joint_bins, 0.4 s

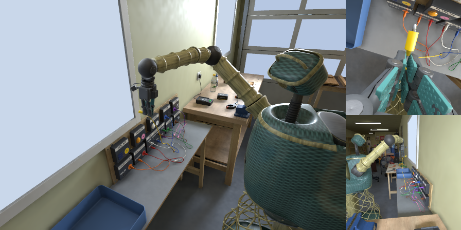R joints 133 19 72 89 -55 -88 73, 711 55 490, 9 -2 -100, -17 -99 0, 5. Torso joints 622. Base. Camera 325 843 942, 27 -84 -48, -96 -29 -2

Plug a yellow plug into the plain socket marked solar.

111 105 122 121 123 147 143 0 128 128 128 128
